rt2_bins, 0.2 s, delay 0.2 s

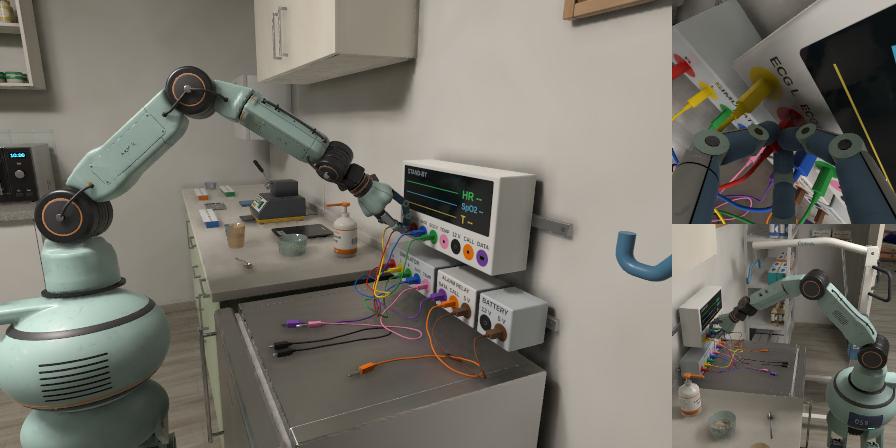R -180 -751 218, -6 -75 -66, -89 -27 38, 5, tips 0 -13 146, 3 2 141, -13 7 146. Base. Camera -1089 -197 483, 90 -36 -24, -37 -93 0

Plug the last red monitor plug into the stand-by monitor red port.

0 128 127 128 128 128 128 255 128 128 128 128 128 128 128 128 128 128 128 128
